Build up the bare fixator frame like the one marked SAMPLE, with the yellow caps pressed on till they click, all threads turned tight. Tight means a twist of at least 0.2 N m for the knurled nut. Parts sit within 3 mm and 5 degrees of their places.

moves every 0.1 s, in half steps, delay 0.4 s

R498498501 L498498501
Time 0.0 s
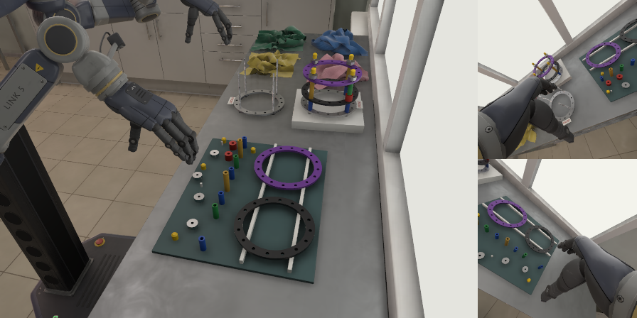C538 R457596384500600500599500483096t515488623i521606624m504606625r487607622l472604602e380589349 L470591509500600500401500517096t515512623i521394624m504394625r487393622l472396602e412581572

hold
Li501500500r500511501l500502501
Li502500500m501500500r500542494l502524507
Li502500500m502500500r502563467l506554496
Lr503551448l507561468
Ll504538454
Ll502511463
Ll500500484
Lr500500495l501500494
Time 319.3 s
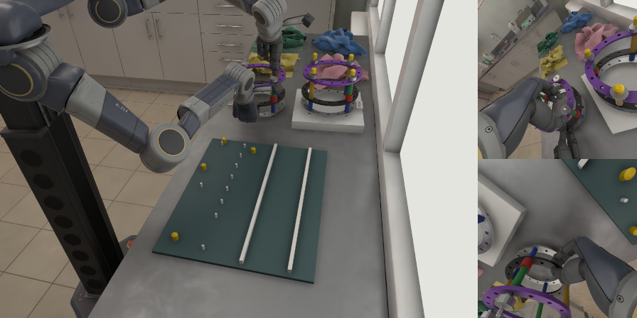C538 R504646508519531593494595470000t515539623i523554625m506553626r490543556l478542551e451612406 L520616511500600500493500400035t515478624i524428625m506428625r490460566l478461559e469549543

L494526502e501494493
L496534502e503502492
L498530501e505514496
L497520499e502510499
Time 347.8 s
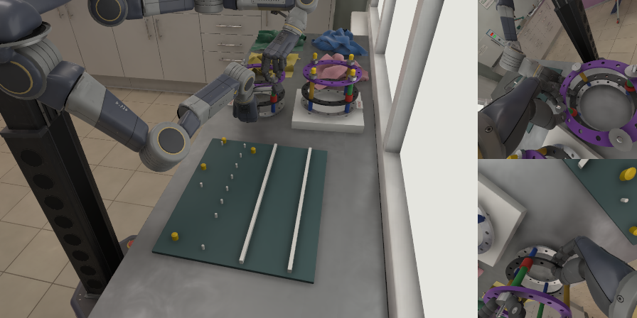C538 R504646508519531593494595470000t515539623i523553625m506552626r490543556l478542551e451611406 L519623513500600500575500566023t515473625i524435626m506434625r489458559l478460553e469570545

L496498500499392498500l501501503e423508585
L497498497497392499500r500500502e423490574
L496498495497396499500r500500502
L497498497499408498500r500500502l500500502e454450535
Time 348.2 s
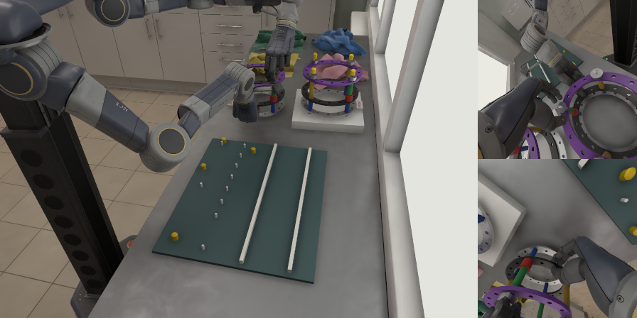C538 R504646508519531593494595470000t515539623i523554625m506553626r490543556l478542551e451612406 L520621513500600501529499596034t515478625i523429626m506429625r490458561l478461555e461570560

L498498496499422498500
L497500497498428501500e489424500
L497500497498432501500r500501501e497428493
L497498497499434498500e504458490
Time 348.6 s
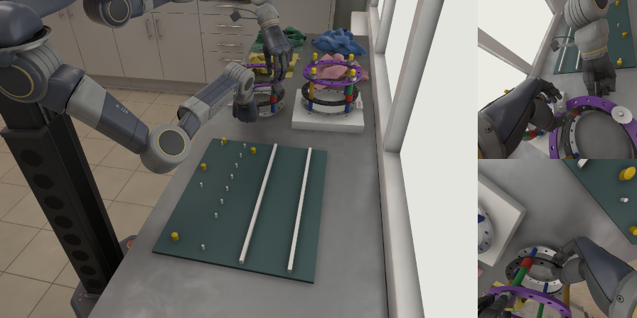C538 R504646508519531593494595470000t514539623i523553625m506553626r490543556l478542551e451613406 L519621513500600500452500588035t515478625i523428626m506428626r490459564l479461558e445568576

L496498495500436500500e510498493
L498498496500430500500e522522491
L499498498500420500500
L499498498500412500500
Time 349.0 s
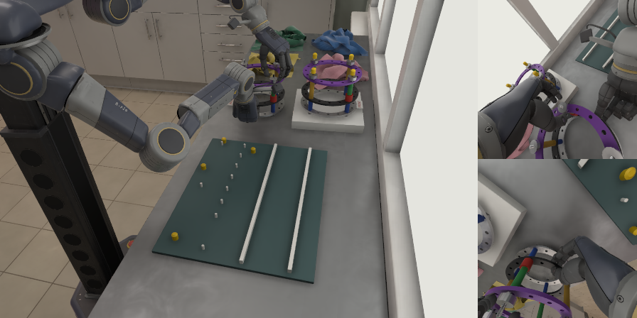C538 R504646508519531593494595470000t514539623i523553625m506552626r490543556l478542551e451612406 L519622513500600500414500551035t515478625i523428626m506428626r490459565l478461559e441552578

L500498500500404500500e564494445
L499498498500396500500
L499498498502392499500e577506415
L498500496500392500500
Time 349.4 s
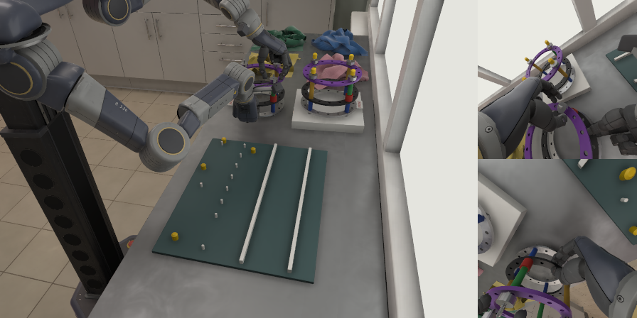C538 R504646508519531593494595470000t514539623i523553625m506553626r490543556l478542551e451612406 L519622513499600500400499497035t515478625i523428626m506428626r490460566l478461559e445553575

L497498497501392502500e560522416
L495502498501398502500e548508419
L495510498501424502500e534504436
L497514499501452502500e520508459
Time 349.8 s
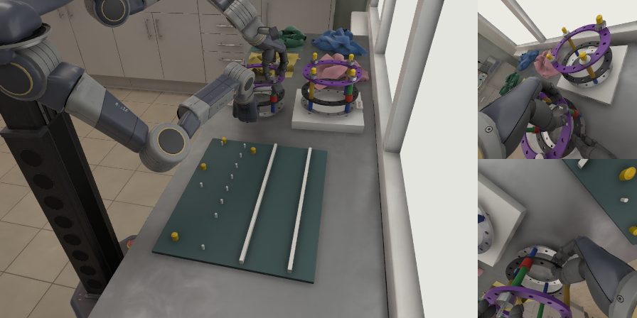C538 R504646508519531593494595470000t514539623i523553625m506552626r490543556l478542551e451612406 L520622513501600499431500428035t515478625i523428626m506428626r490460566l478461559e459553561

L496510500501478502500
L496502500500494500500
L497498499
hold
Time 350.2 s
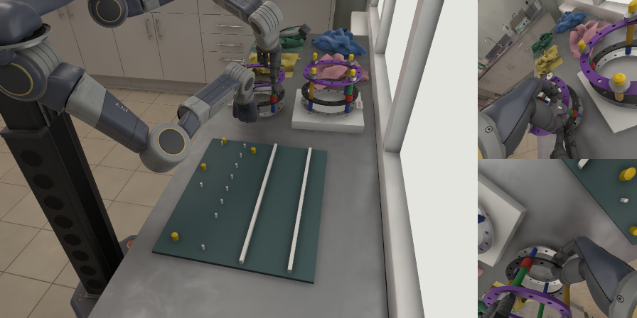C538 R504646508519531593494595470000t514539623i523553625m506552626r490543556l478542551e451612406 L519623512500600500489500401035t515478625i523428626m506428626r490460566l478461559e469555546

Lt500494500i500507500m500505500
hold
Li500508499m500506500
Lt500495500i500508499m500506500
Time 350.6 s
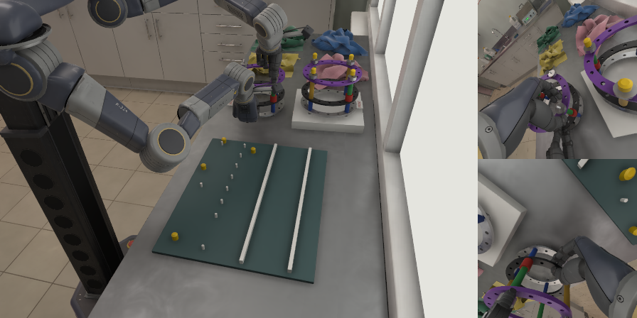C538 R504646508519531593494595470000t515539623i523553625m506553626r490543556l478542551e451612406 L519624513500600500495500400035t515478625i523428626m506428626r490460566l478461559e470556544

Lt500500499m500506500
Li500501500m500506500
Lt500496499i500501499m500501499
Lt500490498i500503499m500502498r500500498l501499499
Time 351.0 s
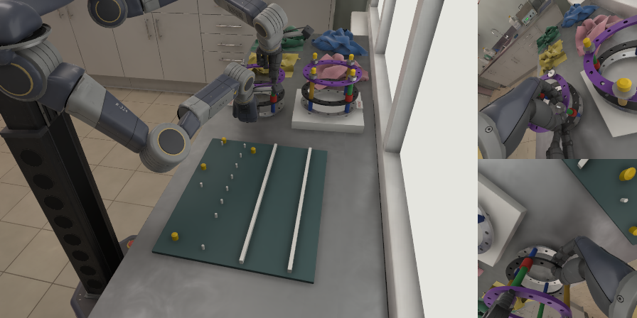C538 R504646508519531593494595470000t514539623i523553625m506552626r490543556l478542551e451612406 L519624512500600500495500400023t515473625i523436626m506434626r490460566l478461559e470556544

L497498497500510500500t500492499i500502499m500500499r500500497l501499498
L497498499500548500500t500494499m500502499l501500497
L498498501500586500500i499503499r500500497l500500498e471478554
L496498502500602500500l500500498e457470568
L496498500499606498500r500499498l500499498
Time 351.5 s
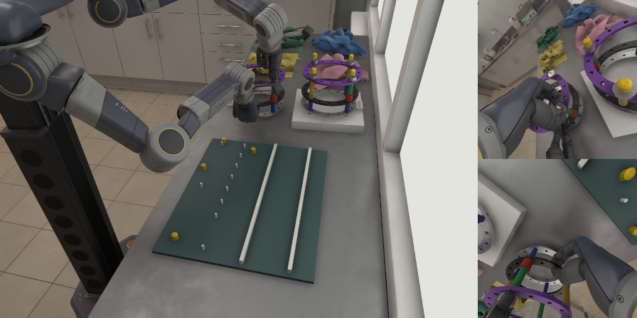C538 R504646508519531593494595470000t514539623i523553625m506553626r490543556l478542551e451612406 L519624513500600500495500400020t515472624i524438625m506437625r490460565l478461559e470556544

L497498499499606498500t500494499r500499498e439484576
L497498499500604500500t499493498i499504499m500503499
L496498500500600500500r500499498l500499499e432526575
L497498499499596498500l500499499
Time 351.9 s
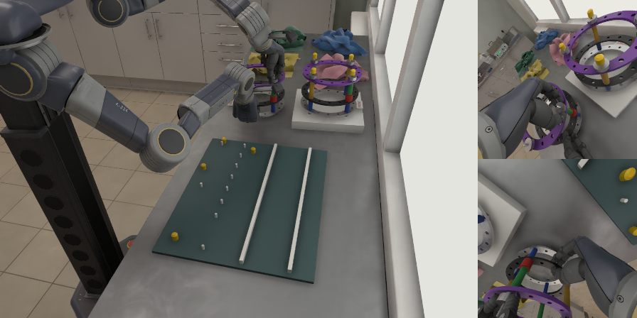C538 R504646508519531593494595470000t515539623i523553625m506553626r490543556l478542551e451612406 L519624512499600500444500417019t516472624i524438625m506437625r490460562l479461556e464552554

L498500501499586498500t499494499l500500499
L498498501500574500500
L500498500500568500500
L500498500497568499500
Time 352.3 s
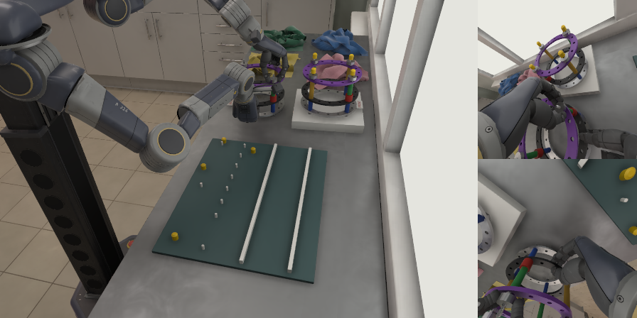C538 R504646508519531593494595470000t514539623i523553625m506553626r490543556l478542551e451612406 L519624512499600500402499482019t516471624i524438625m506437625r490459560l478460554e450552571

Re502498504 L498498501497566499500e494546507
L498498501498566501500e508546499
L499498498501572502500
L499500498500580500500e537556474
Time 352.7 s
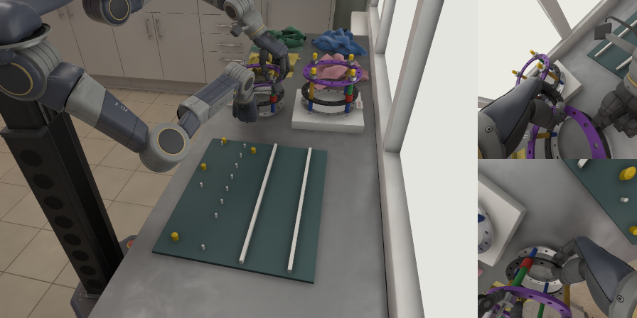C538 R504646508519531593494595470000t514539623i523553625m506552626r490543556l478542551e451612406 L519624512500600501409499540019t516471624i524438625m506437625r490458559l478459553e441556578

L497500499498588501500
L497500499499596503500t498494499r500500499l501500499e567526443
L498500496501604502500
L498498496500606500500e584492412
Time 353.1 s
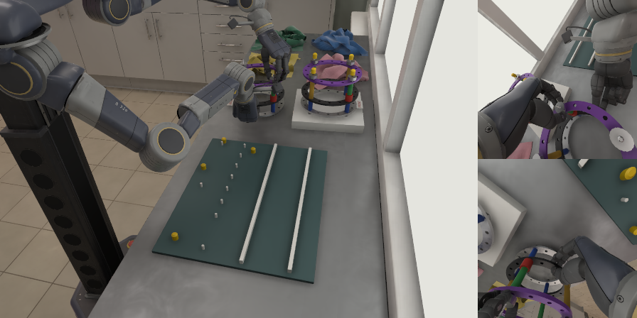C538 R504646508519531593494595470000t514539623i523553625m506552626r490543556l478542551e451612406 L519624513500600501441499581019t516471624i524437625m506437625r490458559l478459553e442567578

L497498497501606502500
L497498497501606502500
L497498497501594502500
L497498497501552502500
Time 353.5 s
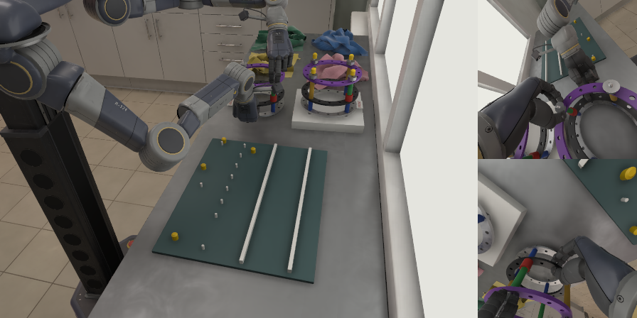C538 R504646508519531593494595470000t515539623i523553625m506552626r490543556l478542551e451612406 L519624513501600500509499600019t516471625i524437625m506437625r490458558l479459553e454573567

L497498497501516502500
hold
L495498498
hold
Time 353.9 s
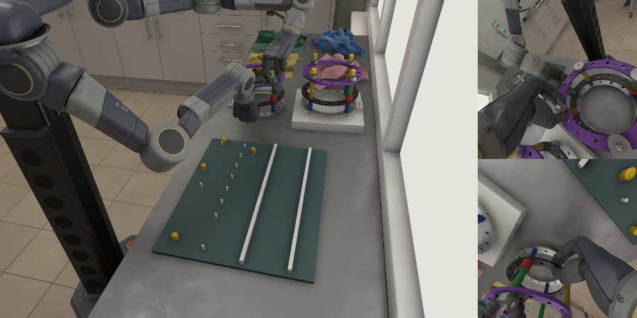C538 R504646508519531593494595470000t515539623i523553625m506552626r490543556l478542551e451612406 L520624513501600500575500566019t516471625i524437625m506437625r490458558l479459553e469570546

Lt498496499
L497498497t498497499i500503499m500502499
L497498497500498500500t500499500i500501500m500501500
L497498497500496500500t500501500i500499500m500499500
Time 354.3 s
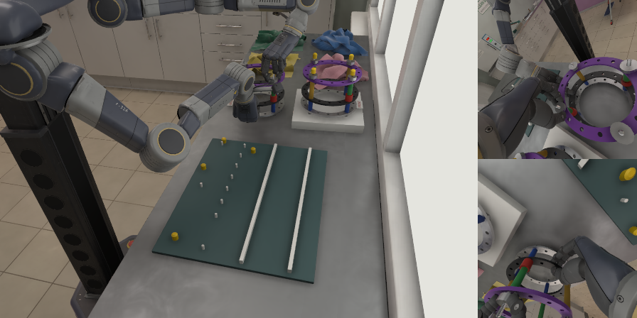C538 R504646508519531593494595470000t515539623i523553625m506552626r490543556l478542551e451612406 L519624513500600500580500560019t516471625i524437625m506436625r490458558l479459553e470570544

L497494497500494500500t500502500i500497500m500498500
L497490497500488500500t500504500i500496500m500496500e496494506
L497486499500476500500t500505500i500495500m500495500r500500501l500500501e490492524
Re503500501 L496486500500456500500t500506500i500494500m500494500r500500502l500500503e479498544
L496490500500426500500t500504500l500501503e456508575
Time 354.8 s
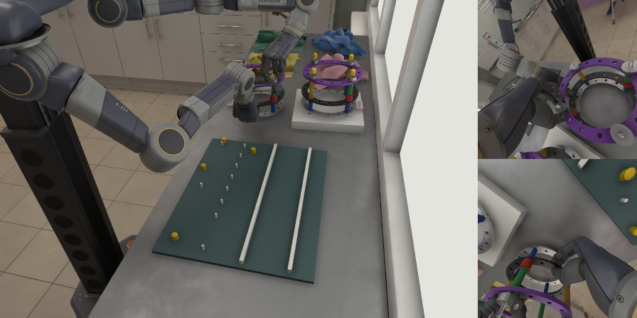C538 R504646508519531593494595470000t515539623i523553625m506552626r490543556l478542551e451612406 L519624513500600500579500562021t516472625i524436626m507435626r490458558l479459553e470570544

L497496499499404498500r500503504l500500503
L496500500500394500500r500502504l500500503
L496498500500392500500e425508580
L497498497499392498500r500500502e427490568
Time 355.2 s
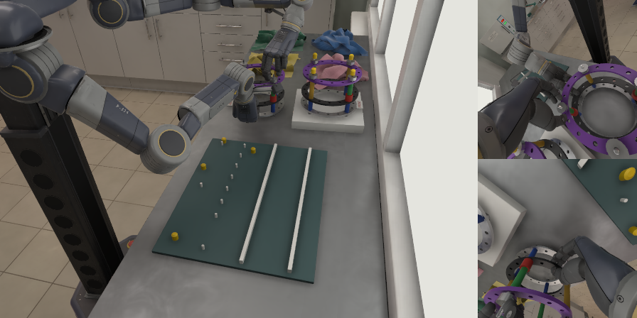C538 R504646508519531593494595470000t514539623i523554625m506553626r490543556l478542551e451613406 L520621512500600500559500580033t515478625i524430626m507429626r490458559l478460554e467569550

L498498494499398498500r500500502l500500501e438468553
L498498494499412498500t500499500e454444535
L497498497499424498500
L497498499499428498500r500499501l501501501e487424501
